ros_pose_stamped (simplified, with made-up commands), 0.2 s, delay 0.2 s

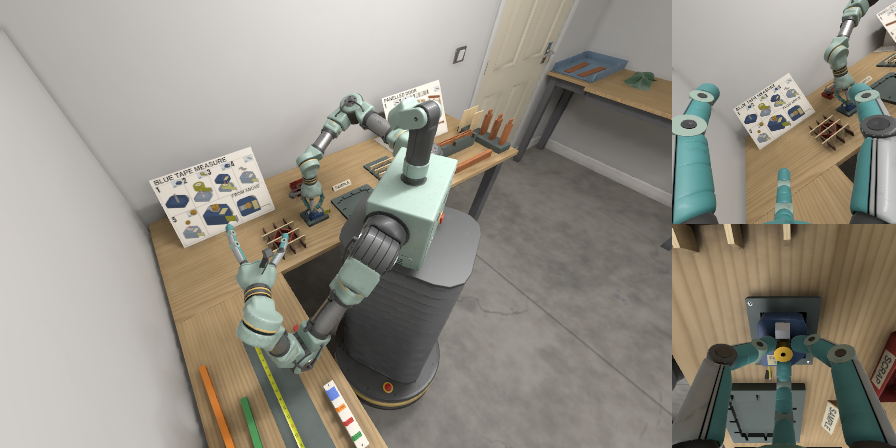R 462 -146 56, 0 0 -100, 48 -88 0, 21, tips 0 -19 147, 16 9 147, -16 9 146. L 341 320 372, 66 -75 -7, -75 -66 3, 142, tips 0 82 147, 71 -41 147, -71 -41 147. Base. Camera -97 662 979, 33 -60 -73, -89 -45 -3
right_pose: {position: {x: 0.4616, y: -0.1462, z: 0.0560}, orientation: {x: -0.968, y: -0.250, z: 0.002, w: 0.000}}
right_gripper: {position: 0.0212}
right_thumb: {thumb_x: 0.0000, thumb_y: -0.0188, thumb_z: 0.1467}
right_index: {index_x: 0.0160, index_y: 0.0085, index_z: 0.1466}
right_middle: {middle_x: -0.0164, middle_y: 0.0094, middle_z: 0.1459}
left_pose: {position: {x: 0.3406, y: 0.3204, z: 0.3724}, orientation: {x: 0.672, y: -0.290, z: 0.617, w: 0.291}}
left_gripper: {position: 0.1421}
left_thumb: {thumb_x: 0.0000, thumb_y: 0.0820, thumb_z: 0.1466}
left_index: {index_x: 0.0711, index_y: -0.0411, index_z: 0.1465}
left_middle: {middle_x: -0.0711, middle_y: -0.0410, middle_z: 0.1465}
base: {forward: 0.0000, left: 0.0000, turn_left: 0.000}

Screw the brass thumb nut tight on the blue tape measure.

right_pose: {position: {x: 0.4621, y: -0.1459, z: 0.0595}, orientation: {x: -0.968, y: -0.250, z: 0.001, w: 0.000}}
right_gripper: {position: 0.0235}
right_thumb: {thumb_x: 0.0000, thumb_y: -0.0198, thumb_z: 0.1467}
right_index: {index_x: 0.0172, index_y: 0.0091, index_z: 0.1468}
right_middle: {middle_x: -0.0170, middle_y: 0.0104, middle_z: 0.1471}
left_pose: {position: {x: 0.3403, y: 0.3208, z: 0.3725}, orientation: {x: 0.671, y: -0.290, z: 0.617, w: 0.290}}
base: {forward: 0.0000, left: 0.0001, turn_left: 0.000}
